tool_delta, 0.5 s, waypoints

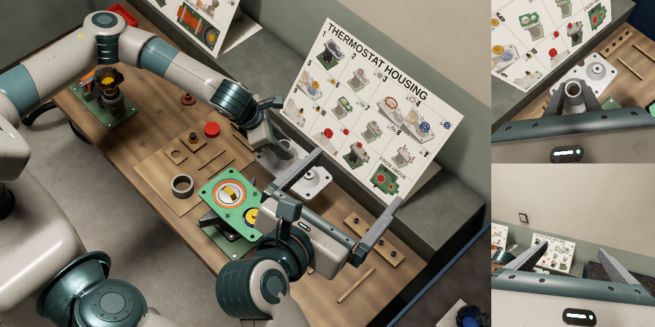R 162 751 446, 59 29 75, 79 0 -62, 128. L 104 1230 829, 52 85 8, 14 1 -99, 38. Base. Camera 2234, 0 84 54, 100 0 0

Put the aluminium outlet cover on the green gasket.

R500500500500500500500 L461532354497500504483 B500500500
